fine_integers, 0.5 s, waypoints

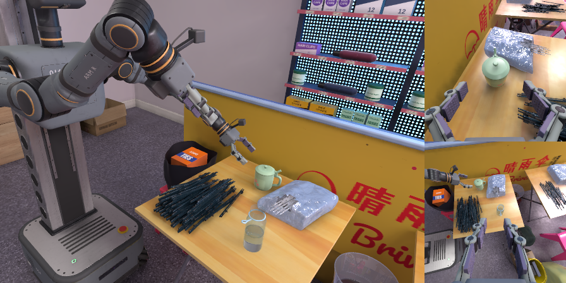R 673 13 472, 15 63 -76, 97 -23 0, 36. L 554 481 123, 76 21 -62, 26 -97 0, 106. Camera 1024 -418 678, -53 72 -44, 79 62 5
67258,1277,47229,-20393,-16119,-7538,3637,55429,48108,12307,-26993,-3517,-13164,10600

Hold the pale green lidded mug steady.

67161,1245,46780,-20397,-16120,-7556,3634,55362,48148,11812,-26993,-3521,-13150,10600
